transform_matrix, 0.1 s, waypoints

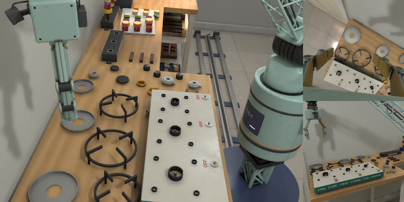R 938 247 310, -2 -1 -100, -3 -100 1, 144. Base. Camera 972 871 743, -30 -75 -59, -94 32 7
matrix: 0.999 -0.033 -0.024 0.938 -0.033 -0.999 -0.007 0.247 -0.024 0.008 -1.000 0.310; gripper: 0.144
base: 0.000 0.000 0.000

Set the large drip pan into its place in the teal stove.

matrix: 1.000 0.000 0.000 0.980 0.000 -1.000 0.000 0.260 0.000 0.000 -1.000 0.232
base: 0.000 0.000 0.001
